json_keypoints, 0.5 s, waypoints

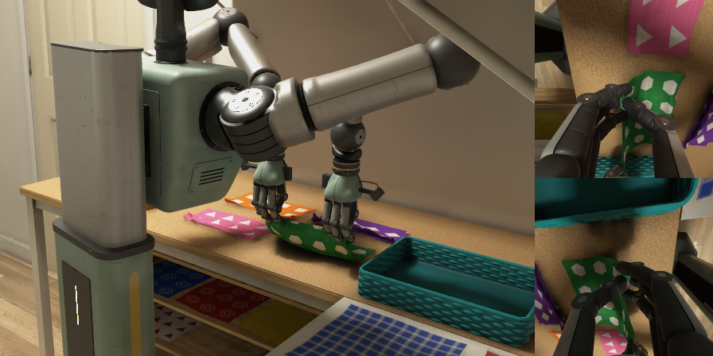R 368 -213 870, 4 1 -100, -99 -15 -4, 0, tips 0 -5 143, 23 0 144, 0 12 148, -23 2 145. L 332 -18 869, 5 1 -100, 99 15 5, 0, tips 0 6 144, 23 1 144, 0 -11 148, -23 1 144. Base. Camera -648 -1022 1373, 66 69 -28, 73 -69 3
{"right": {"points": [362.7, -213.8, 990.2, 377.6, -211.1, 870.8, 357.8, -214.2, 869.9], "thumb": [0.0, -5.3, 142.9], "index": [23.0, 0.3, 144.1], "middle": [0.0, 11.7, 147.7], "ring": [-23.0, 2.0, 144.8]}, "left": {"points": [326.3, -19.3, 988.6, 342.0, -16.5, 869.2, 322.2, -19.6, 868.2], "thumb": [0.0, 6.2, 143.8], "index": [23.0, 1.5, 143.9], "middle": [0.0, -10.7, 148.3], "ring": [-23.0, 0.9, 144.3]}, "base": [0.0, 0.0, 0.000]}

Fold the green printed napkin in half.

{"right": {"points": [351.0, -215.6, 987.9, 363.0, -213.6, 868.1, 343.2, -216.8, 867.7], "thumb": [0.0, 2.3, 139.3], "index": [23.0, 0.2, 144.1], "middle": [0.0, 1.5, 144.1], "ring": [-23.0, 1.2, 144.0]}, "left": {"points": [315.2, -22.2, 986.7, 327.3, -19.4, 867.0, 307.5, -22.5, 866.6], "thumb": [0.0, -2.9, 139.2], "index": [23.0, 0.9, 143.8], "middle": [0.0, 1.6, 143.2], "ring": [-23.0, 0.5, 144.2]}, "base": [0.2, 0.0, 0.000]}
